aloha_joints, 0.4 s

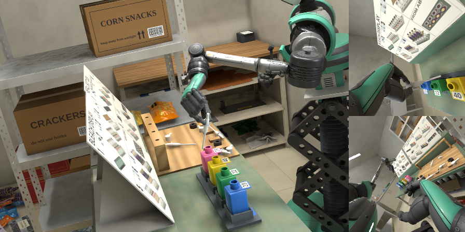R joints -27 12 -2 139 95 -79 15, 197 -5 183, -59 80 -1, 81 59 -1, 51, tips 15 14 124, 24 80 126, 6 80 125, -10 40 66, -21 39 60. L joints 119 99 -101 107 36 -111 40, 309 645 266, -53 33 -78, -49 -87 -3, 1, tips 15 -35 124, 16 -57 125, 6 -45 63, -10 -43 56, -22 -42 51. Torso joints 253. Base. Camera -63 1716 707, 38 -86 -34, -93 -34 -17
[2.081, 1.729, -1.771, 1.870, 0.624, -1.939, 0.694, 0.01, 0.015, -0.035, 0.124, 0.016, -0.057, 0.125, 0.006, -0.045, 0.063, -0.010, -0.043, 0.056, -0.022, -0.042, 0.051, -0.475, 0.206, -0.037, 2.432, 1.662, -1.384, 0.259, 0.53, 0.015, 0.014, 0.124, 0.024, 0.080, 0.126, 0.006, 0.080, 0.125, -0.010, 0.040, 0.066, -0.021, 0.039, 0.060, 0.253, 0.000, 0.000, 0.000]

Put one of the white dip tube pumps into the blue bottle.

[1.940, 1.835, -1.750, 1.769, 0.376, -1.827, 0.445, 0.00, 0.018, -0.051, 0.118, 0.019, -0.042, 0.119, 0.006, -0.045, 0.063, -0.011, -0.043, 0.055, -0.022, -0.042, 0.051, -0.475, 0.206, -0.037, 2.432, 1.662, -1.384, 0.258, 0.53, 0.015, 0.013, 0.124, 0.024, 0.080, 0.126, 0.006, 0.079, 0.125, -0.010, 0.040, 0.066, -0.021, 0.039, 0.060, 0.253, 0.000, 0.000, 0.000]
